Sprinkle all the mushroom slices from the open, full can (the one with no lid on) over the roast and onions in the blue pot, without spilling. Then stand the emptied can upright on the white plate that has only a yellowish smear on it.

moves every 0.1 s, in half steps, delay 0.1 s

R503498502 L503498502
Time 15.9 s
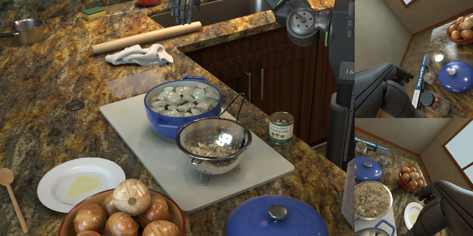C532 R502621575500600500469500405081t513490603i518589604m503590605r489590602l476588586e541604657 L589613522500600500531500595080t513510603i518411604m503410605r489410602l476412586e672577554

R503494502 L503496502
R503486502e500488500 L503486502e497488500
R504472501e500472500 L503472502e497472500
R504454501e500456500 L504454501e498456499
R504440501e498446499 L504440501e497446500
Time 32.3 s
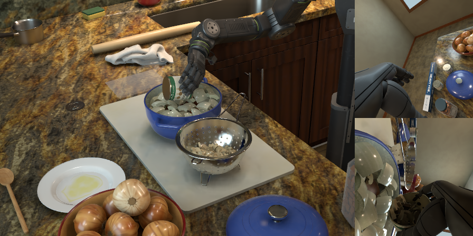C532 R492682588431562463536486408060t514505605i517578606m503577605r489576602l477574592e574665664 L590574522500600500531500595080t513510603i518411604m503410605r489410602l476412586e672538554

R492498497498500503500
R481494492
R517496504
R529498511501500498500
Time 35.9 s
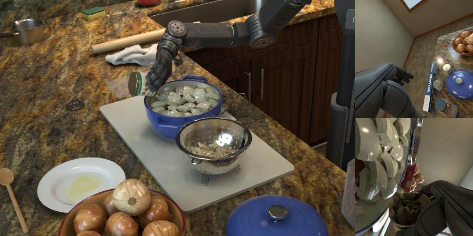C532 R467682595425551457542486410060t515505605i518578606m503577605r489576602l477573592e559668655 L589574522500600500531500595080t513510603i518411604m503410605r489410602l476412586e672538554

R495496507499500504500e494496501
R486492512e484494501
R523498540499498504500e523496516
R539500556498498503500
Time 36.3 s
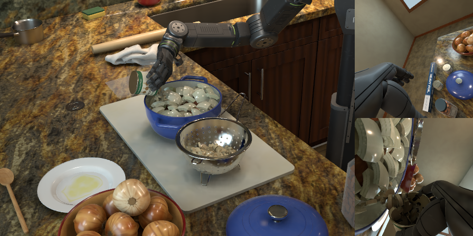C532 R467682597425549457543487411060t515505605i518578606m503577605r489576602l477573592e560668655 L589574522500600500531500595080t513510603i518411604m503410605r489410602l476412586e672538554

R510496546497498505500
R503494538498498506500
R540500547497498508500
R556504546497498508500
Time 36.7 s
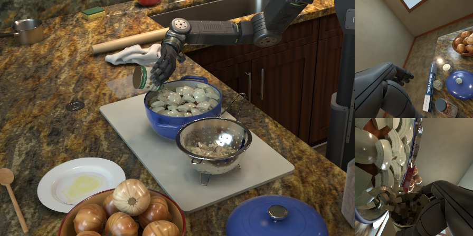C532 R470682604424547455544487411060t515505605i518578606m503577605r489576602l477573592e563668657 L589574522500600500531500595080t513510603i518411604m503410605r489410602l476412586e672538554

R522498525496498509500
R510494514496496509500
R539500525496496509500
R550504525496496509500
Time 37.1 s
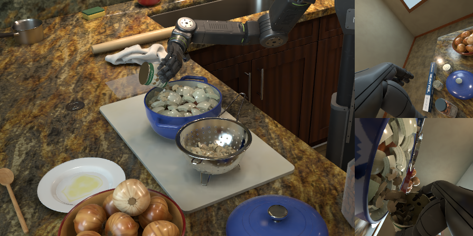C532 R475681609423543454546487412060t515505605i518578606m503577605r489576602l477573592e569669658 L590574522500600500531500595080t513510603i518411604m503410605r489410602l476412586e672538554

R516498509496496509500
R503494500495496511500
R531502515495496511500
R541504519495496511500
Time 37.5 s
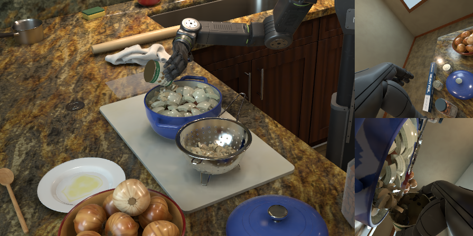C532 R478681611421537451548487413060t515505605i518578606m503577605r489576602l477573592e573671657 L589574522500600500531500595080t513510603i518411604m503410605r489410602l476412586e672538554

R506498502495496511500e503506495
R492492494494496513500
R520502509492494514500e516492511
R532506517492496514500e530492513
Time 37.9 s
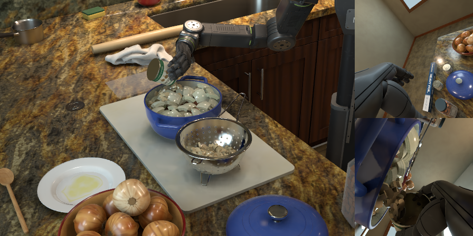C532 R480681611420531448551488415060t515505605i518578606m503577605r489576602l477573592e575672656 L589574522500600500531500595080t513510603i518411604m503410605r489410602l476412586e672538554

R500496500492494514500e497494505
R487490494491494516500
R516500509491494516500
R530502516492496514500e526496511
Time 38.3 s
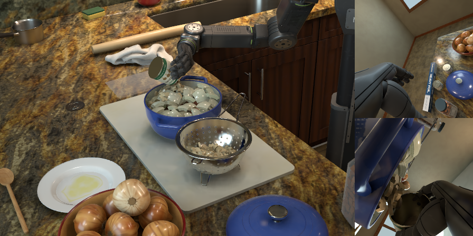C532 R482681612420522444555488417060t515505605i518578606m503577605r489576602l477573592e576671657 L589574522500600500531500595080t513510603i518411604m503410605r489410602l476412586e672538554

R508488503492496514500e504492512
R487474491494496513500e478490511
R489474492495496511500
R503482500
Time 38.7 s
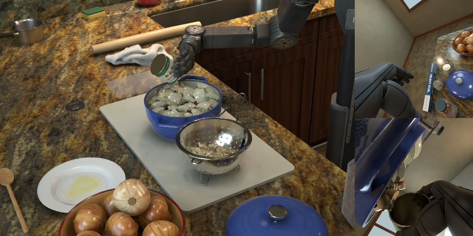C532 R483680613420515442557489418060t515505605i518578606m503577605r489576602l477573592e578671658 L589574522500600500531500595080t513510603i518411604m503410605r489410602l476412586e672538554

R509490504497498505500
hold
hold
hold
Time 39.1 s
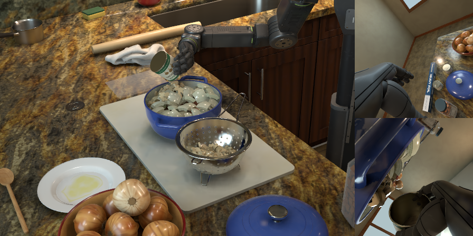C532 R483678613420511441558490419060t515505605i518578606m503577605r489576602l477573592e577671658 L589574522500600500531500595080t513510603i518411604m503410605r489410602l476412586e672538554

hold
hold
hold
hold
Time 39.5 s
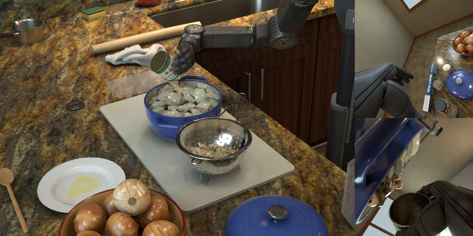C532 R483678613420511441558489420060t515505605i518578606m503577605r489576602l477573592e577671658 L589574522500600500531500595080t513510603i518411604m503410605r489410602l476412586e672538554

hold
hold
hold
hold
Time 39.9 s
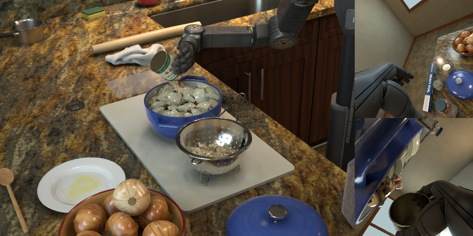C532 R483678613420511441558490420060t515505605i518578606m503577605r489576602l477573592e577671658 L589574522500600500531500595080t513510603i518411604m503410605r489410602l476412586e672538554

hold
hold
hold
hold
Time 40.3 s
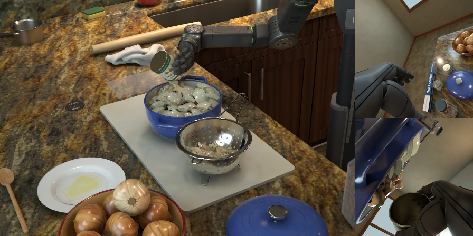C532 R483678613420511441558489420060t515505605i518578606m503577605r489576602l477573592e577671658 L589574522500600500531500595080t513510603i518411604m503410605r489410602l476412586e672538554

hold
hold
hold
hold
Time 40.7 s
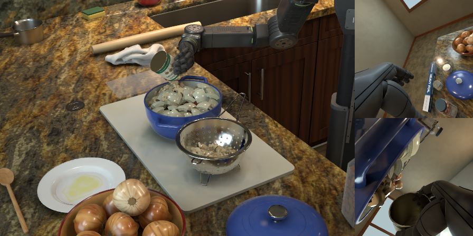C532 R483678613420511441558490420060t515505605i518578606m503577605r489576602l477573592e577671658 L589574522500600500531500595080t513510603i518411604m503410605r489410602l476412586e672538554

hold
hold
hold
hold
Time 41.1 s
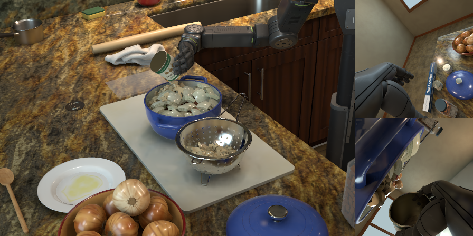C532 R483678613420511441558490420060t515505605i518578606m503577605r489576602l477573592e577671658 L589574522500600500531500595080t513510603i518411604m503410605r489410602l476412586e672538554

hold
hold
hold
hold
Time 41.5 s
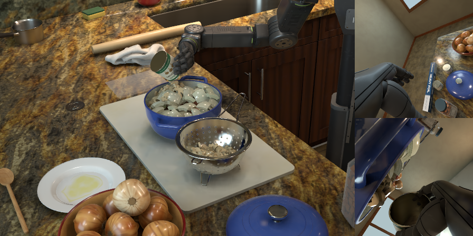C532 R483678613420511441558490420060t515505605i518578606m503577605r489576602l477573592e577671658 L589574522500600500531500595080t513510603i518411604m503410605r489410602l476412586e672538554

hold
hold
hold
hold
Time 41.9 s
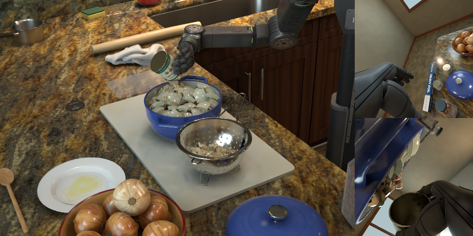C532 R483678613420511441558490420060t515505605i518578606m503577605r489576602l477573592e577671658 L589574522500600500531500595080t513510603i518411604m503410605r489410602l476412586e672538554

hold
hold
hold
hold
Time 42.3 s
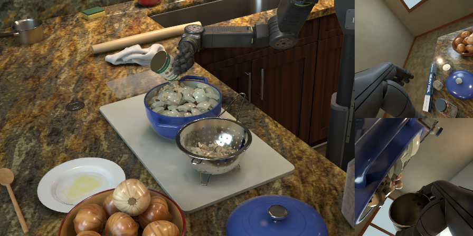C532 R483678613420511441558490420060t515505605i518578606m503577605r489576602l477573592e577671658 L589574522500600500531500595080t513510603i518411604m503410605r489410602l476412586e672538554

hold
hold
hold
hold
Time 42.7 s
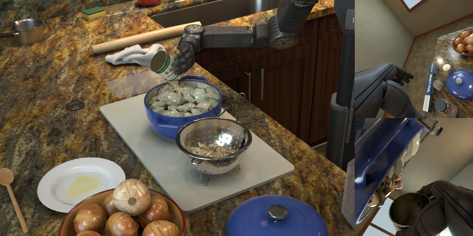C532 R483678613420511441558490420060t515505605i518578606m503577605r489576602l477573592e577671658 L589574522500600500531500595080t513510603i518411604m503410605r489410602l476412586e672538554

hold
hold
hold
hold
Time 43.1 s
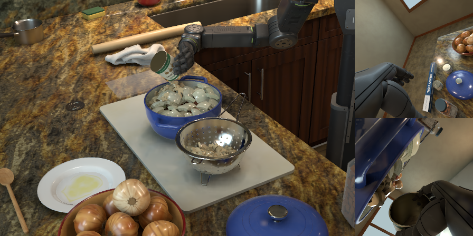C532 R483678613420511441558490420060t515505605i518578606m503577605r489576602l477573592e577671658 L589574522500600500531500595080t513510603i518411604m503410605r489410602l476412586e672538554

hold
hold
hold
hold
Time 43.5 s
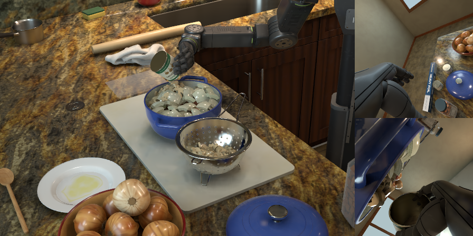C532 R483678613420511441558490420060t515505605i518578606m503577605r489576602l477573592e577671658 L589574522500600500531500595080t513510603i518411604m503410605r489410602l476412586e672538554

hold
hold
hold
hold
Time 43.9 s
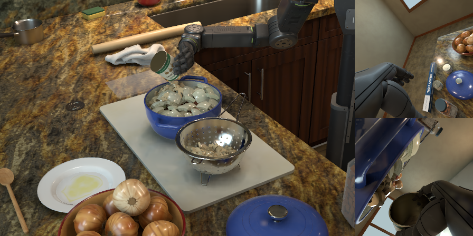C532 R483678613420511441558490420060t515505605i518578606m503577605r489576602l477573592e577671658 L589574522500600500531500595080t513510603i518411604m503410605r489410602l476412586e672538554

hold
hold
hold
hold
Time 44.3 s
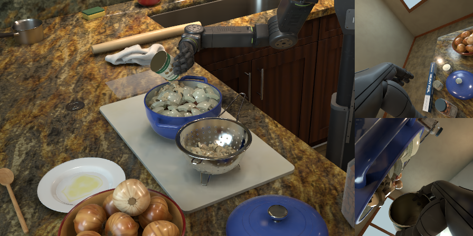C532 R483678613420511441558490420060t515505605i518578606m503577605r489576602l477573592e577671658 L589574522500600500531500595080t513510603i518411604m503410605r489410602l476412586e672538554

hold
hold
hold
hold
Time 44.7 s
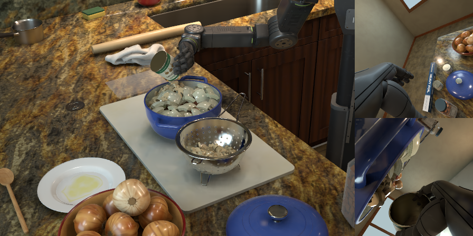C532 R483678613420511441558490420060t515505605i518578606m503577605r489576602l477573592e577671658 L589574522500600500531500595080t513510603i518411604m503410605r489410602l476412586e672538554

hold
hold
hold
hold
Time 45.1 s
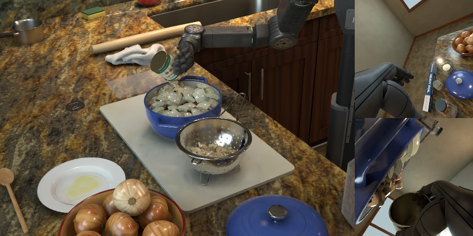C532 R483678613420511441558490420060t515505605i518578606m503577605r489576602l477573592e577671658 L589574522500600500531500595080t513510603i518411604m503410605r489410602l476412586e672538554

hold
hold
hold
hold
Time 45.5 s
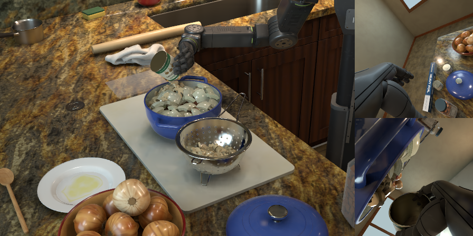C532 R483678613420511441558490420060t515505605i518578606m503577605r489576602l477573592e577671658 L589574522500600500531500595080t513510603i518411604m503410605r489410602l476412586e672538554

hold
hold
hold
hold
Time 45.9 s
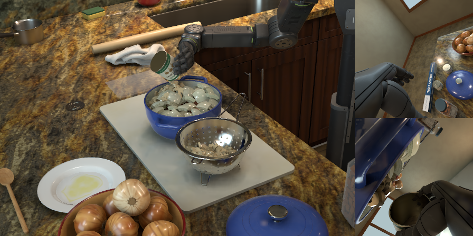C532 R483678613420511441558490420060t515505605i518578606m503577605r489576602l477573592e577671658 L589574522500600500531500595080t513510603i518411604m503410605r489410602l476412586e672538554

hold
hold
hold
hold
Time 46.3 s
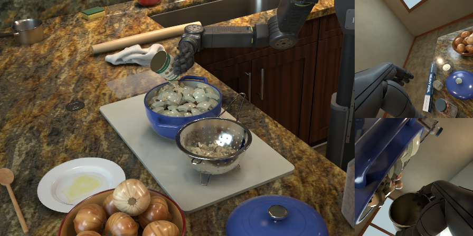C532 R483678613420511441558490420060t515505605i518578606m503577605r489576602l477573592e577671658 L589574522500600500531500595080t513510603i518411604m503410605r489410602l476412586e672538554

hold
hold
hold
hold
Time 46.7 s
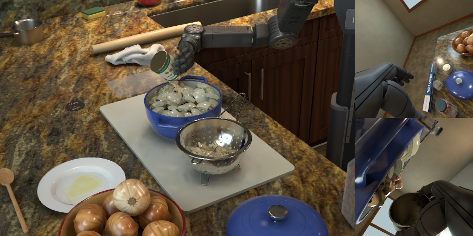C532 R483678613420511441558490420060t515505605i518578606m503577605r489576602l477573592e577671658 L589574522500600500531500595080t513510603i518411604m503410605r489410602l476412586e672538554

hold
hold
hold
hold
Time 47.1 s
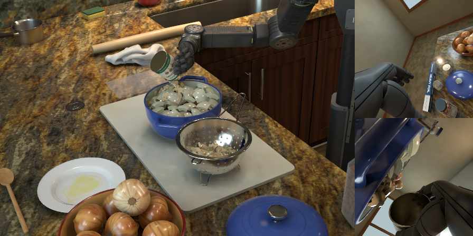C532 R483678613420511441558490420060t515505605i518578606m503577605r489576602l477573592e577671658 L589574522500600500531500595080t513510603i518411604m503410605r489410602l476412586e672538554

hold
hold
hold
hold
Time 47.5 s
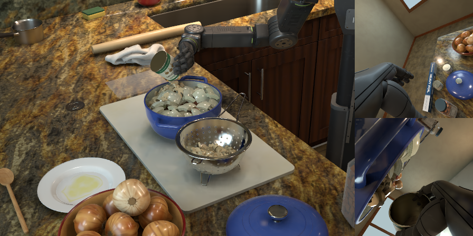C532 R483678613420511441558490420060t515505605i518578606m503577605r489576602l477573592e577671658 L589574522500600500531500595080t513510603i518411604m503410605r489410602l476412586e672538554

hold
hold
hold
hold
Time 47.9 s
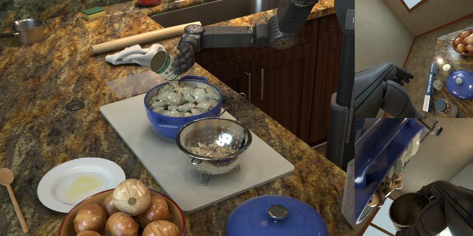C532 R483678613420511441558490420060t515505605i518578606m503577605r489576602l477573592e577671658 L589574522500600500531500595080t513510603i518411604m503410605r489410602l476412586e672538554

hold
hold
hold
hold
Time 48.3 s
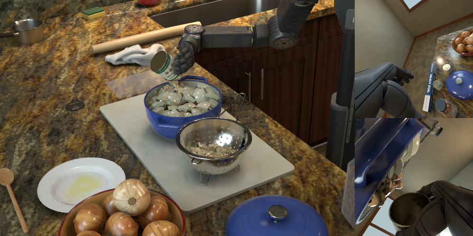C532 R483678613420511441558490420060t515505605i518578606m503577605r489576602l477573592e577671658 L589574522500600500531500595080t513510603i518411604m503410605r489410602l476412586e672538554

hold
hold
hold
hold
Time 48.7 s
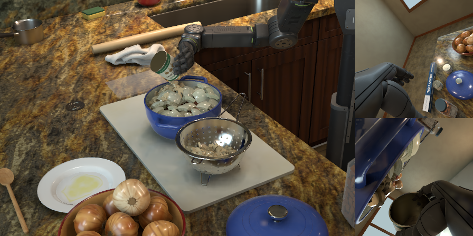C532 R483678613420511441558490420060t515505605i518578606m503577605r489576602l477573592e577671658 L589574522500600500531500595080t513510603i518411604m503410605r489410602l476412586e672538554

R498494499505504493500
R494490498508508486500
R490484498513514478500
R486480495515520471500
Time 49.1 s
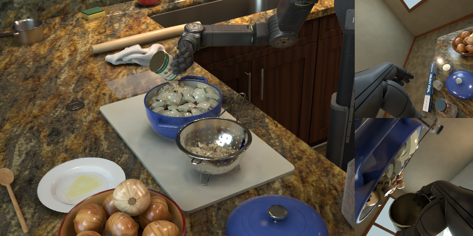C532 R483677613420516443556489418060t515505605i518578606m503577605r489576602l477573592e577670659 L589574522500600500531500595080t513510603i518411604m503410605r489410602l476412586e672538554

R485480497516526467500
R482482497514532466500
R483484500512536465500
R482488502510538468500
